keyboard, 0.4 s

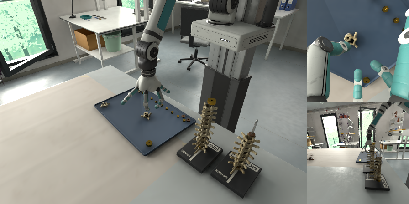R -28 529 722, 1 100 0, 39 0 -92, 54, tips 0 -35 146, 112 -36 130, 21 28 146, -20 28 146, -113 -36 129. Base. Camera 626, -1 59 81, 100 2 0

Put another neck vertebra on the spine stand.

> a16 f22 w15 index -1 0 1
